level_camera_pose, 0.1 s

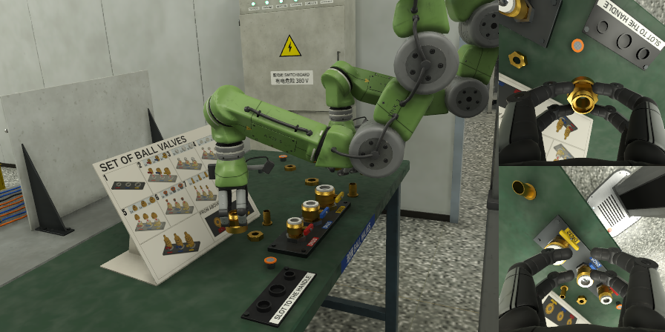R 221 402 1197, 1 100 0, 39 0 -92, 23, tips 19 -20 131, 18 19 131, -18 19 131, -18 -19 130. L -61 410 937, -1 100 0, -3 0 -100, 23, tips 19 21 130, 18 -18 130, -18 -18 130, -18 19 131. Base. Camera 532, -2 29 96, 100 8 0
R555601549501600500539500408023t500500500i500500500m500500500r500500500 L485602484499600500497500400023t500500500i500500500m500500500r500500500 B500500500

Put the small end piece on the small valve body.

Rt500501500m500501500 L494602496500600500538500408008t500493496i500515492m500514492r500483491
